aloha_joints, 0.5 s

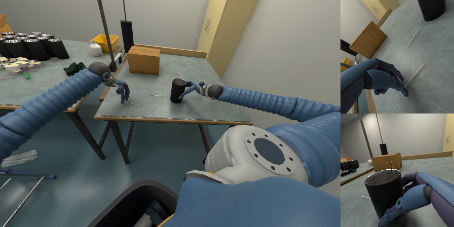R joints 100 123 -107 129 -143 11 -76, 471 -637 70, 64 52 -57, 70 -70 15, 92, tips 15 -15 141, 23 93 142, 6 90 142, -11 85 137. L joints 81 0 -73 86 61 -70 16, 681 -335 25, -4 2 -100, -43 90 3, 22, tips 15 -23 144, 24 -60 142, 6 -60 142, -9 -32 71. Torso joints 223. Camera 120 -71 505, 41 -58 -70, -74 -66 12
[1.408, 0.007, -1.276, 1.495, 1.067, -1.221, 0.287, 0.19, 0.015, -0.023, 0.144, 0.024, -0.060, 0.142, 0.006, -0.060, 0.142, -0.009, -0.032, 0.071, 1.740, 2.143, -1.868, 2.250, -2.488, 0.197, -1.330, 0.79, 0.015, -0.015, 0.141, 0.023, 0.093, 0.142, 0.006, 0.090, 0.142, -0.011, 0.085, 0.137, 0.223]

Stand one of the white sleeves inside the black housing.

[1.405, 0.011, -1.291, 1.495, 1.066, -1.205, 0.290, 0.19, 0.015, -0.023, 0.145, 0.023, -0.060, 0.143, 0.006, -0.060, 0.142, -0.008, -0.032, 0.071, 1.739, 2.143, -1.867, 2.250, -2.487, 0.197, -1.330, 0.66, 0.015, -0.011, 0.142, 0.023, 0.089, 0.142, 0.006, 0.089, 0.142, -0.011, 0.085, 0.138, 0.223]
